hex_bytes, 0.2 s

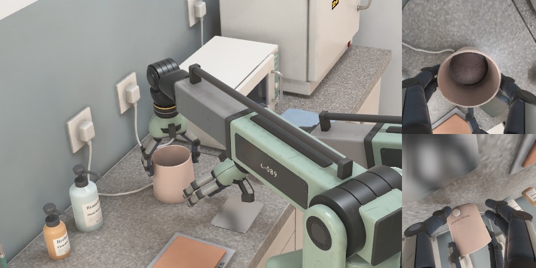R -63 930 1255, -67 71 22, -61 -35 -71, 61, tips 0 -41 146, 12 37 147, -12 37 147. L -130 885 1329, -2 100 8, 96 0 29, 94, tips 0 56 146, 12 -55 147, -12 -55 147. Camera 972, -4 52 85, 100 7 0

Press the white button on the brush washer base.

7EB80183C80080080084A8007E180080081580080081580080180480F8008008004C28007A980D80083880C80083980C
